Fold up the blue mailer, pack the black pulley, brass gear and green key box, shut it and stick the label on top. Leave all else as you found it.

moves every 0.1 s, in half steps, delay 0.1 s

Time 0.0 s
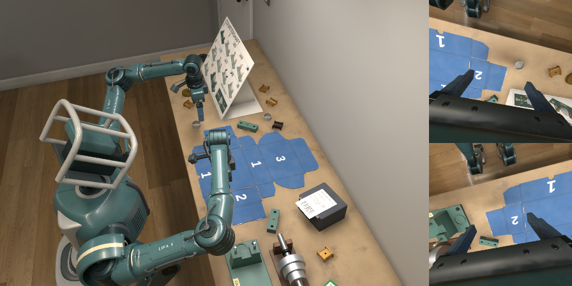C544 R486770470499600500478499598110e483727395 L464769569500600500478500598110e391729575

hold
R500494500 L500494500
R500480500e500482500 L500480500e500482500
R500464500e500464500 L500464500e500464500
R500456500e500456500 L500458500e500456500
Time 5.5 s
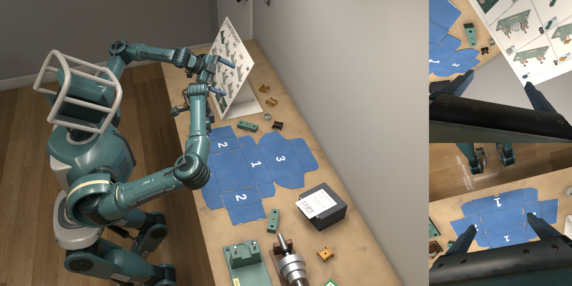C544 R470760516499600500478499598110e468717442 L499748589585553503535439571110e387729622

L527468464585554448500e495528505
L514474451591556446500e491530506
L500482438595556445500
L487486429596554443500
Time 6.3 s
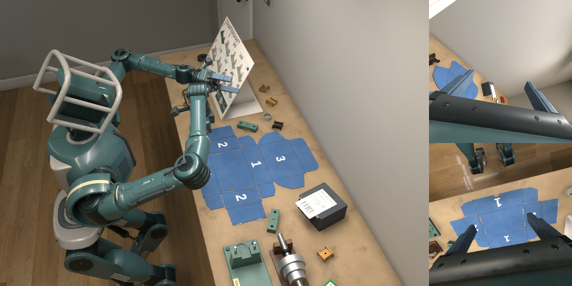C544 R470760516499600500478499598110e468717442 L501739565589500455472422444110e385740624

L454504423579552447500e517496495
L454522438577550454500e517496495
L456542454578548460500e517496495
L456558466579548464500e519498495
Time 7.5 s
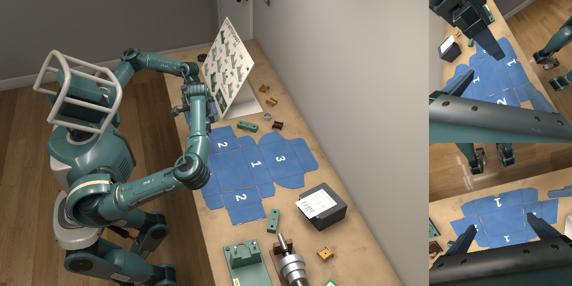C544 R470760516499600500478500598110e468718442 L469766542518573434420550534110e398737620

L459528524550554484500
L468518527544548488500
L475512530539542491500e516492491
L481508528535536493500e516496491
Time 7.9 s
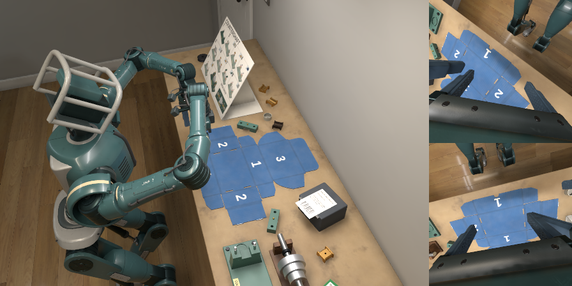C544 R470760516499600500478500598110e468717442 L460772546506592460449537577110e402734618

L485504527531532494500e514496492
L487500522526526497500e514496492
L493500519520520499500
L495500514514514498500
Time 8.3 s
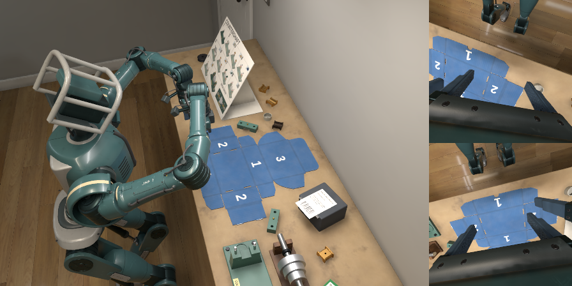C544 R470760516499600500478499598110e468717442 L456773552503598481471519594110e405734616

L496500509508508498500
hold
hold
R500504494500500500460 L501504498500500500460
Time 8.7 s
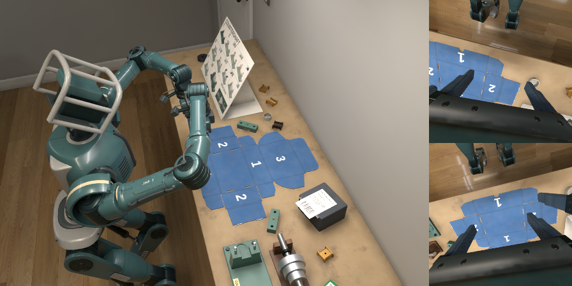C544 R470760516499600500478500598110e468717442 L455773554503599488478512597110e405733616

R503528458502500501460 L500530494500500500460
R507554419506500500460 L501560489500500500460
R508568400509500502460 L503576489500500500460
R506568399509500502460 L503572489500500500460
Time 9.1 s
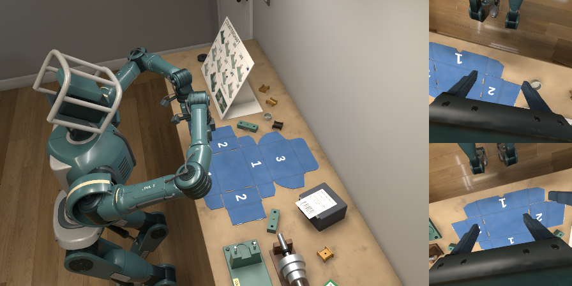C544 R472768505499600503478496597086e469724426 L456781553503599488478512597087e406737616

R506568399507500502460 L502546493500500500460
R508566400507498502468 L501516498500500500467
R508566398507498502500e460544391
R505564405507500502500e452536399
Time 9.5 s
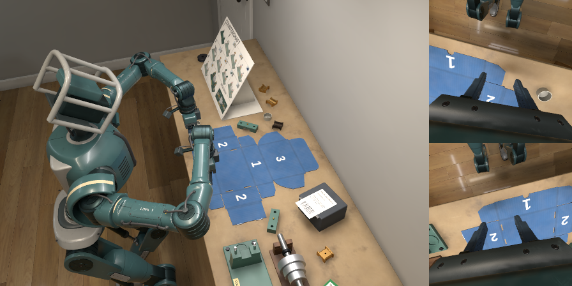C544 R473780487498600509478491597054e466732407 L456789552503599488478512597055e407740616

R503540441
hold
R502500499
hold
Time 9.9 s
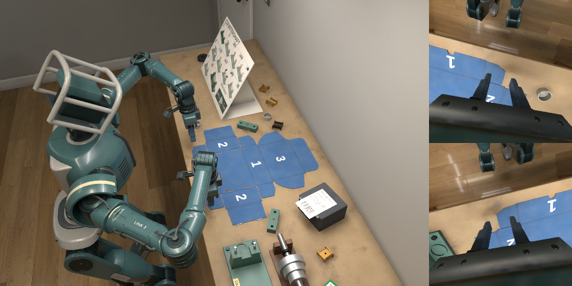C544 R474789474497599512478488597040e459737393 L456789552503599488478512597040e407740616

hold
R500498500
hold
R500498500
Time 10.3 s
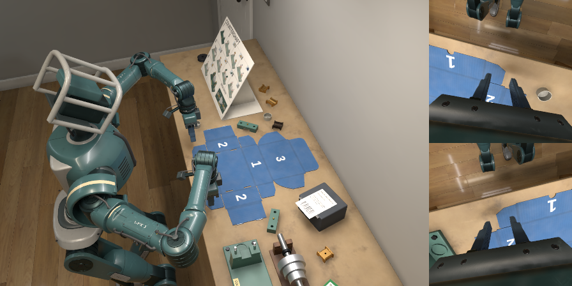C544 R474789474497599512478488597040e459737394 L456789552503599488478512597040e407740616

R502498499
hold
hold
hold
R501520502 L502520499
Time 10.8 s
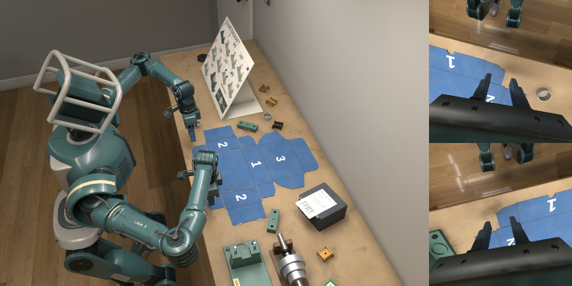C544 R474788474497599512478488597040e459737394 L456789552503599488478512597040e407740616

R501542504 L504540499
R502554506 L506552498
R504552505500502500500 L506550498
R504550505 L504550499
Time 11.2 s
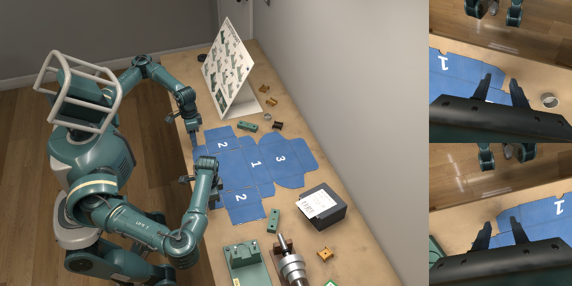C544 R475797474497599511478488597040e460740394 L457797551503599488478512597040e407743616

R503546503 L504546499
R501530502 L502530501
hold
hold
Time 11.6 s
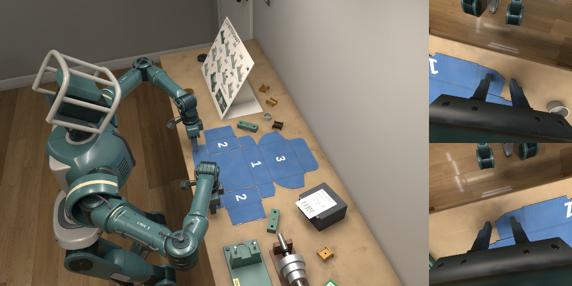C544 R475803475498599511479488597040e461743395 L457803551503599488478512597040e408746616

R498512507 L502510493
R495510514 L503508487
R495506518504502501500 L504508482
R492502523 L504506476e512496492
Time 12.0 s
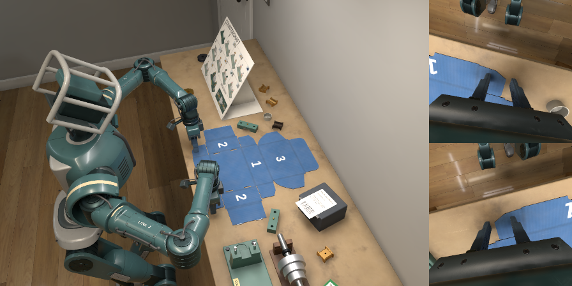C544 R475803476498600509479490597042e462743396 L458803551502599490478510597042e409746615

R493502519
L501504487
R497498505 L501498489
R497490505 L501492489
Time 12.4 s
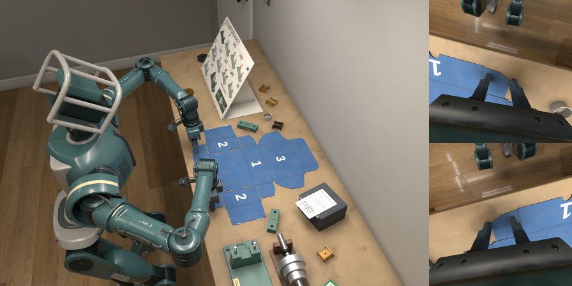C544 R474803478498599511480489597041e462743398 L458803549502599490478510597042e411745614

R498484507 L501486489
R498478509 L500480492
R496478509 L502478491
R497476511 L501476489
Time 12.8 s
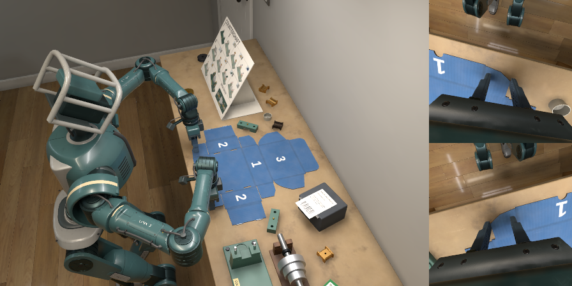C544 R474799478498599511480489597042e462742398 L458800549503599489478511597042e411744614

R497476513 L501474487
R497478511 L501478487
R499492502 L499492496
R500508494 L498508507
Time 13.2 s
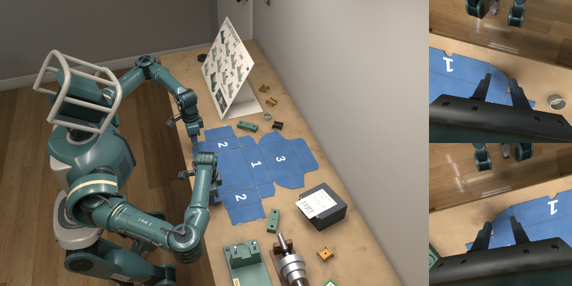C544 R474795479498599511480488597041e463740398 L458796547503599489478512597041e411743613

R502516485 L497516513
R502518483 L496518516
R501526489 L499526511
R501530498e501508502 L499532504
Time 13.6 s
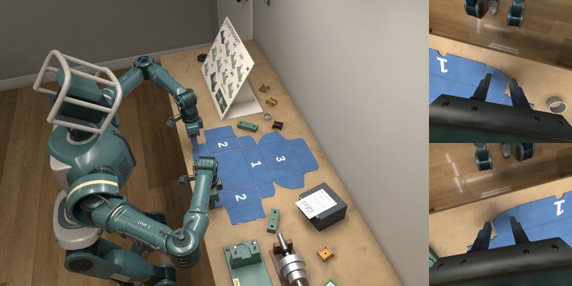C544 R474799477497599512480488597040e461742396 L458799550503599488478512597040e409744615

R500524508e506504509 L502524493
R497508513e508498514 L503508487e508498498
R497496511 L503496487e512498492
R500486506 L502488491e507500496
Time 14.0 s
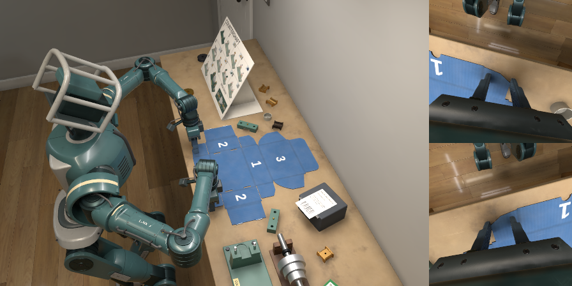C544 R474802478498599512480488597041e462743397 L458803549503599489478512597041e410745614

R498474509504500501500 L504476491496500499500
R497468511509500502500 L501468489491502498500
R497466513513498503500 L503466487484502496500
R496468516519498503500 L502468485480500495500
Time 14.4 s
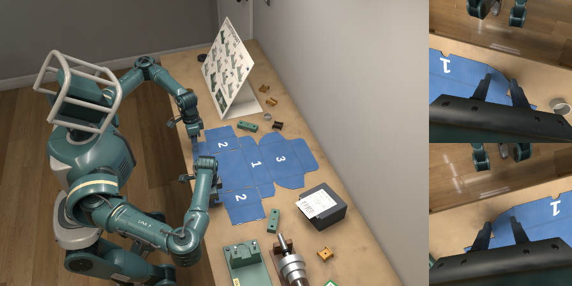C544 R474797479497599515480485597041e462742397 L458798548503599485478515596041e410744614

R496472516528500505500 L504472484471500493500
R496482516535500507500 L504480482465500493500
R496494518539500508500 L503492481461500492500
R496506522539500508500 L504504478461500492500
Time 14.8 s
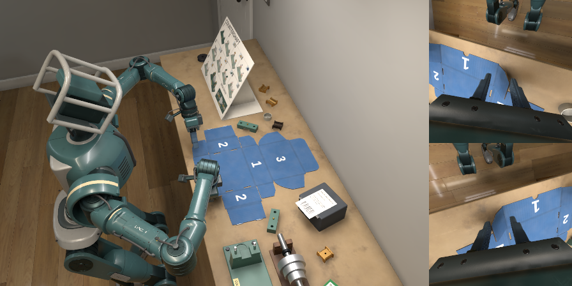C544 R473792483492592539481460590041e456745389 L459793544509592461480540589041e402747619

R495516526539500508500 L506516476461500492500
R493522529538500508500 L508522475464500491500
R496516518524500506500 L506516484478500494500
hold
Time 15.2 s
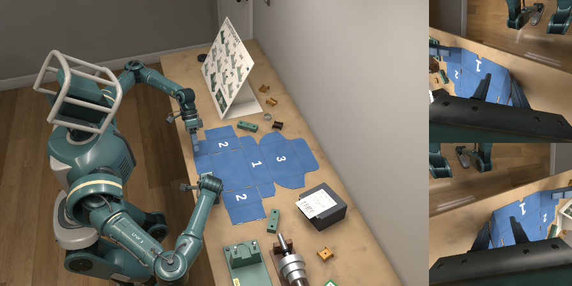C544 R472796487487580559484440578041e453751385 L460796539513580441482560578041e397752621

hold
hold
hold
hold
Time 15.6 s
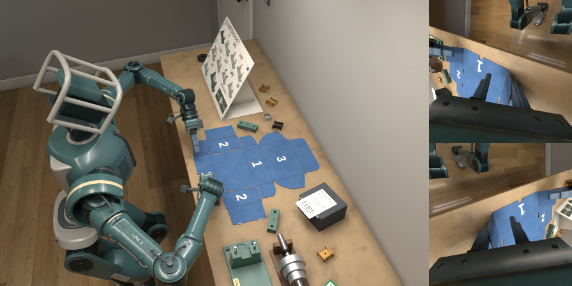C544 R472796488487579560484438577041e452752384 L460797539514579440483561577041e396753621

R498502501
hold
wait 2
R501510489500500500460 L497510511500500500460
R505520480 L495520520
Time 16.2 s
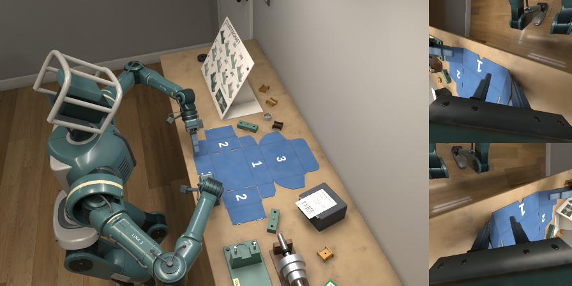C544 R472796488487579560484438577041e452752384 L460797539514579440483561577041e396753621

R504516482 L496516516
hold
hold
L500500500
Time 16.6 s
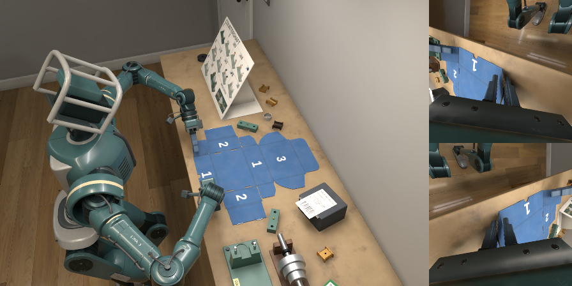C544 R472799485487579560484438577009e450753382 L460799542514579440483561577009e393754621

hold
hold
R517486502495520528500e514492513 L516486506491480527500
R532472504492542556500e522488521 L530472511484458554500
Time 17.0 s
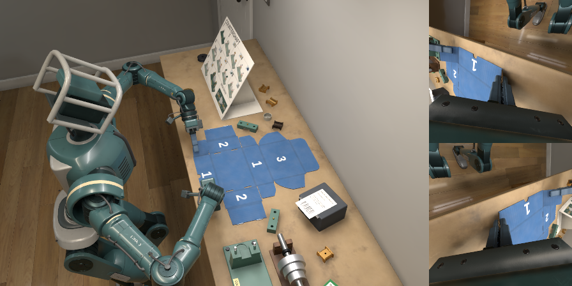C544 R473798485484578560491438578003e451752383 L460798542511578439476562575003e395754621

R542474503492558569500e520490519 L539474514480444565500
R539486498493562566500 L535486515480438565500
R532496495494564564500 L528494517479436562500e504496499
R529502492494568562500 L524502518481432561500e491494505
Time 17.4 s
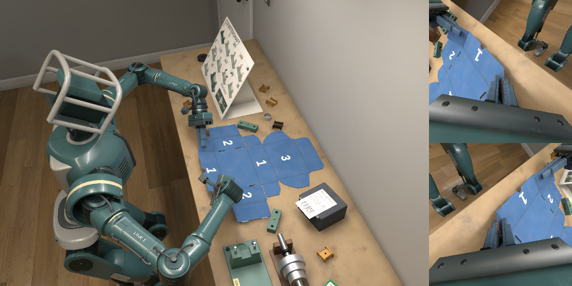C544 R480794486472571564542449575010e454751387 L466794544501571430431551551010e400753619

R523506492491572558500 L517506518485430558500
R518508489489574557500 L511508518487426558500
R509510489487576558500 L504510514489424557500
R502518491483572559500 L501516510490428561500
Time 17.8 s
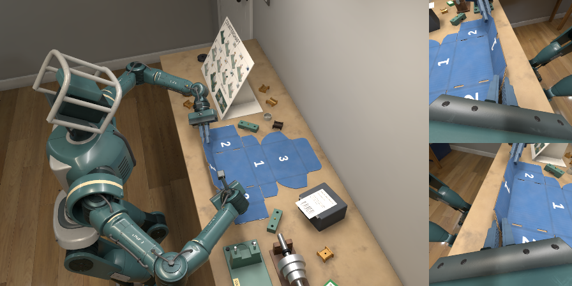C544 R484792485478560577591483539003e451752383 L470793547512561421401517497003e396753621

R505520495481558567500 L502518506489444567500
R508518498481544576500e517492516 L505518505487458576500
R510520499478538580500e526492526 L510520506487462582500
R510520499476536581500e529494531 L510520506488464584500
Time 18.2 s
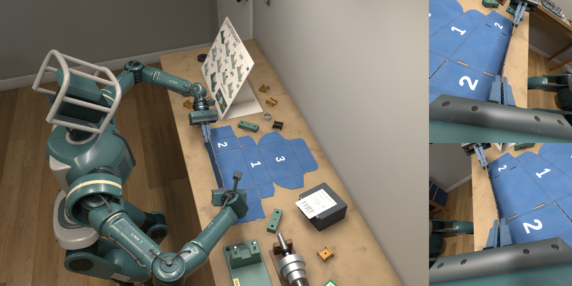C544 R487793486476559577594534504002e453750385 L473793547510559420413466464002e398752620

R510522499473534578500e530498535 L511522503491464583500e539490483
R515522500469534577500e528494536 L514522505497466582500
R517522502465532576500 L516524504502470582500
R517522502463526570500 L516522504504474578500
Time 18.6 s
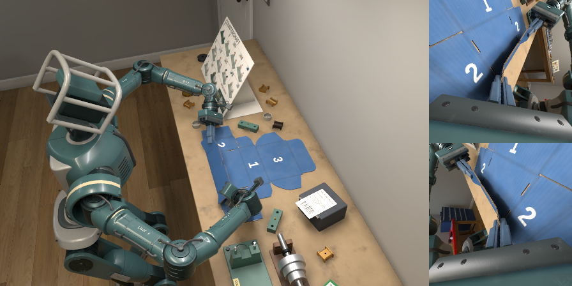C544 R489795486461557572565572478002e458749391 L475795547495557418450428452002e406750616

R513518501474518550500 L511518503503482557500
R506516498484508533500 L502518501502492537500
R501520496 L500520500500500523500
R501520496495500512500 L499520498
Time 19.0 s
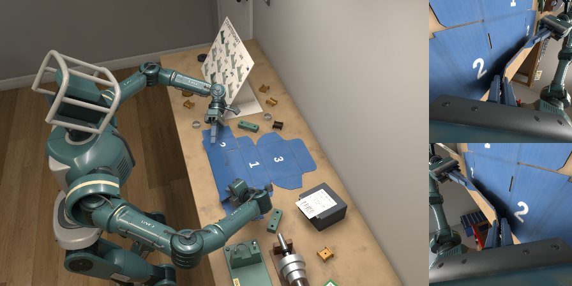C544 R491795487452554569539583461006e463749400 L477795548485554417481416449006e415750611

R498520494 L499520496
R498518492 L498520494
R497518490 L498520492
R497518490 L498518492
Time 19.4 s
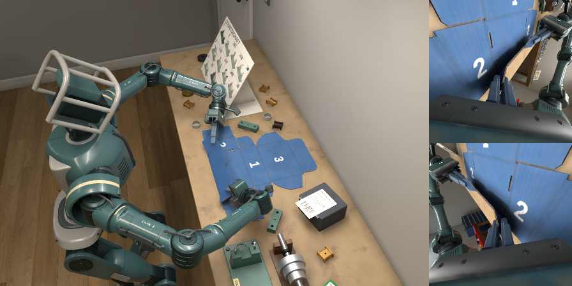C544 R491796486452554569539584461006e463749399 L477796547486554417481416449006e414750611

R497516488 L497518490
R495516489
R495516489 L495518491
R494516491 L494518491
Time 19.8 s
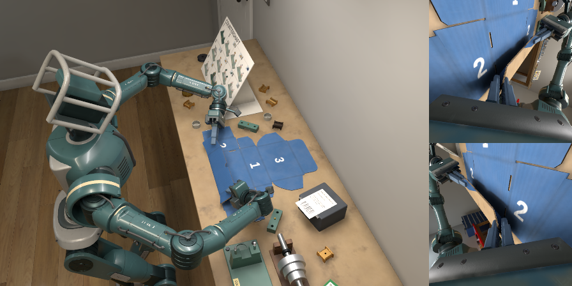C544 R491796486452554569539584461007e463749399 L477796546485554417481416449007e415750611

R493516489
R492516488 L493518489
R492516488 L495518489
R492516488498498501500 L493516489502502499500
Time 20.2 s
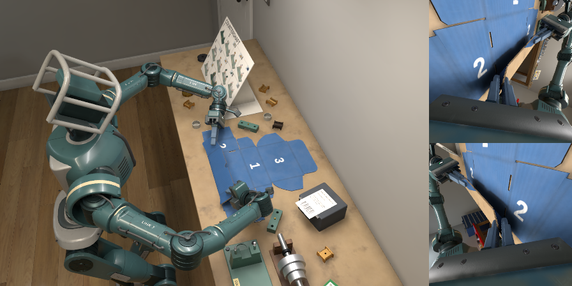C544 R491796485452554569538584461007e463749398 L477796546485554417482416449007e415750611

R487512489513490472500 L488512493499510467500
R480506489527480441500 L480506495499520434500
R478504487530466426500e466498451 L477504498503532420500
R480504487521454426500 L478504502510544423500
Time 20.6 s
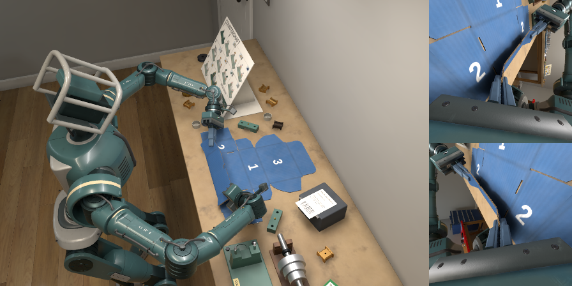C544 R489795483460557572564573477003e459749393 L475795544494557418451427452003e411751614

R484508486507442428500 L478510504522558430500e489484507
R490514486493434429500 L483514507535566439500
R496518486477432432500 L492518508547568446500
R503520489471430433500 L498520509553568450500
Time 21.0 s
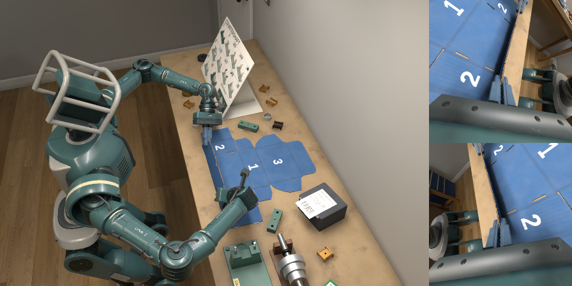C544 R485794481464571560593534515003e457747389 L470794544493571430410466475003e407748616

R509518495477424440500 L505518505545576453500
R516514504487416452500e530478548 L515516500532584458500
R517512510493410458500e532482556 L520514497523590463500
R516510514494410462500 L521512492520590468500
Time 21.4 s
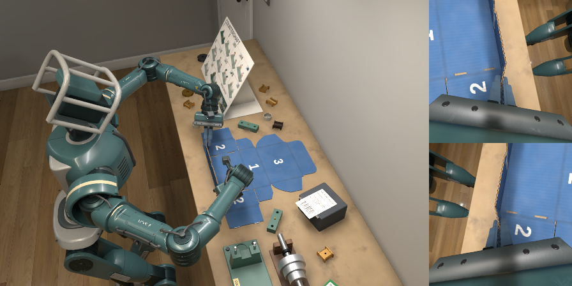C544 R486794481470589534577502563003e462742397 L472795545487589456403498525003e415743611

R513510517492408471500 L520512488518592474500e551484453
R512510522492404477500 L521512484518596481500
R509510525489402484500 L518512481515598488500
R507512525489404489500 L515514477514598492500
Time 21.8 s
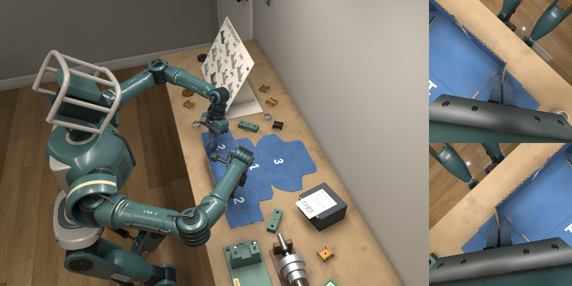C544 R488794486470595508512496599002e469739415 L475794542475595481448504585002e429740598

R503512526487404491500 L512516476515596494500
R502512524488410493500e513490577 L510516477514590496500
R502512516492442494500e507492548 L507516486507558496500
Re502498516 L505516495
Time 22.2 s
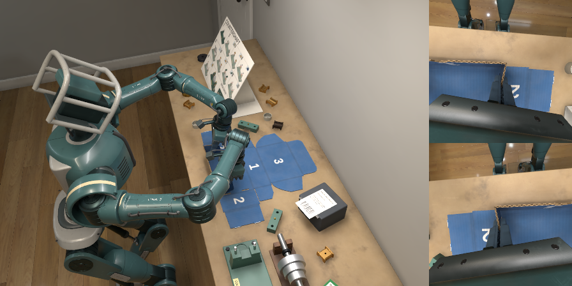C544 R487794490474595484455503589002e472737430 L477794537470595505503496600002e438738585

hold
hold
hold
R508512490507544496538 L501514512495458495538
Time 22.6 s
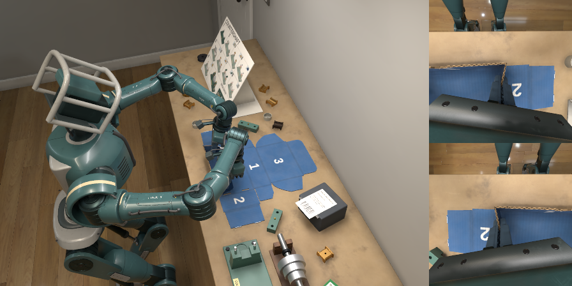C544 R487794490475595483454503589002e472737430 L477794537471595505504496600002e438738585

R508512477514588496500 L499514525488412493500
R504512470516610498500e478510396 L493508529484390494500e439508589
R498498469515608500500e469500394 L486496526484392496500
R500480471513588501500 L490478525487414497500
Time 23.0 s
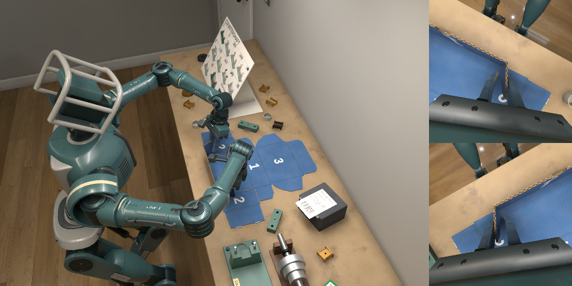C544 R488795485473596511522494597031e468739411 L475795542480596478440505579034e427740600

R509462473509568502500 L498460530491432498500
R521446471498558499500 L508448537502442499500
R535444468486562495500 L518444543513438503500
R544454465478578496500 L528454548522422504500
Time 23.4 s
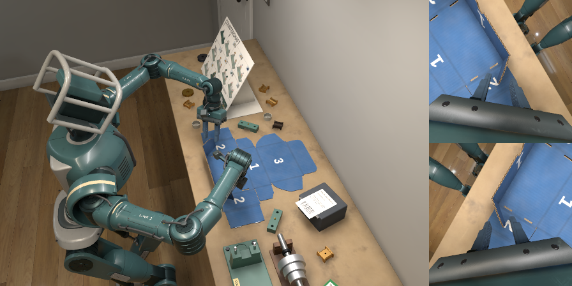C544 R491786479481596522559493580040e464736402 L476787549492596471413507548040e419738607

R553468465474596495500 L533468553527404507500
R557482472475608499500e500462515 L540484549523392510500e507464486
R556496485480608501500 L545496537518392512500e520472476
R560512498485610506500 L554512525509390512500e531484469
